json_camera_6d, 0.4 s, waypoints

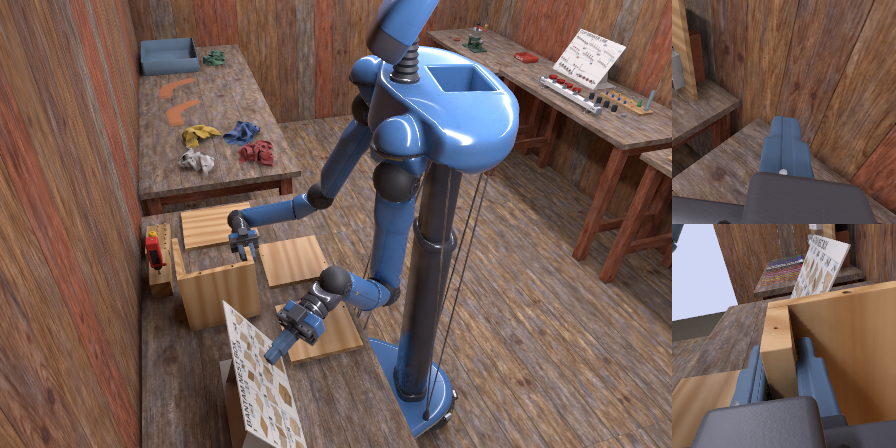R -288 115 1651, 31 58 -75, -95 18 -26, 22. L -136 281 1058, -60 66 -45, -78 -38 49, 0. Base. Camera 1300, 2 -80 -60
{"right": {"position": [-0.288, 0.115, 1.651], "rotation": [0.014, -0.796, -0.605, -0.949, 0.180, -0.258], "gripper": 0.022}, "left": {"position": [-0.136, 0.281, 1.058], "rotation": [-0.153, -0.651, -0.744, -0.782, -0.381, 0.494], "gripper": 0.000}, "base": [0.000, 0.000, 0.000]}

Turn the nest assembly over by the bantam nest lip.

{"right": {"position": [-0.289, 0.116, 1.656], "rotation": [0.014, -0.809, -0.588, -0.949, 0.174, -0.263], "gripper": 0.049}, "left": {"position": [-0.136, 0.281, 1.058], "rotation": [-0.154, -0.649, -0.745, -0.782, -0.380, 0.494], "gripper": 0.000}, "base": [0.000, 0.000, 0.001]}
